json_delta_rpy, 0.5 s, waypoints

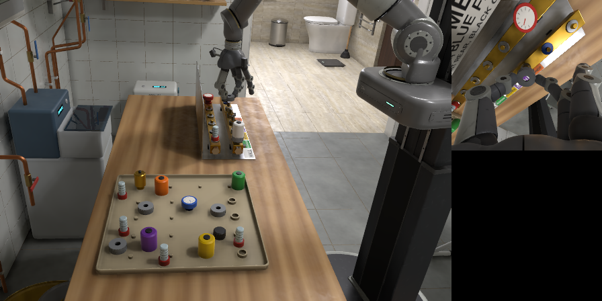R 418 -482 118, -1 -1 -100, -84 -54 2, 33, tips 0 -31 175, 30 103 173, 0 26 178, -30 95 177. Base. Camera 891 944 677, -28 -84 -47, -96 28 6

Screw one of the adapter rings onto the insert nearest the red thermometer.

{"arm": {"position": {"x": 1.1, "y": -0.5, "z": -11.2}, "rotation": {"roll": 0.8, "pitch": -1.1, "yaw": 0.0}, "grip": 0.12, "thumb": {"thumb_x": 0.0, "thumb_y": 12.0, "thumb_z": -3.4}, "index": {"index_x": 0.0, "index_y": 4.7, "index_z": -2.6}, "middle": {"middle_x": 0.0, "middle_y": -17.3, "middle_z": -5.3}, "ring": {"ring_x": 0.0, "ring_y": -0.1, "ring_z": 0.1}}}
